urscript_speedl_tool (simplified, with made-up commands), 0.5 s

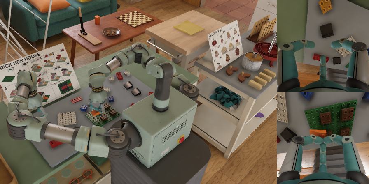R -159 1041 1044, 0 100 0, 100 0 4, 3, tips 0 -9 133, 8 5 133, -9 6 133. L -464 1013 957, 1 100 0, 1 0 100, 46, tips 0 32 132, 27 -16 133, -27 -15 132. Base. Camera 1965, 4 65 76, 100 -6 0

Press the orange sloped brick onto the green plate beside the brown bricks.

right: speedl(in_tool([-0.002, -0.012, 0.025, -0.01, 0.00, -0.23]), a=5)
right: rq_move(254)
right: set_thumb([0.000, 0.000, 0.000])
right: set_index([0.000, 0.000, 0.000])
right: set_middle([0.000, 0.000, 0.000])
left: speedl(in_tool([0.000, 0.000, 0.000, 0.00, 0.00, 0.00]), a=5)
left: rq_move(172)
left: set_thumb([0.000, 0.000, 0.000])
left: set_index([0.000, 0.000, 0.000])
left: set_middle([0.000, 0.000, 0.000])
set_base([0.000, 0.000, 0.000])
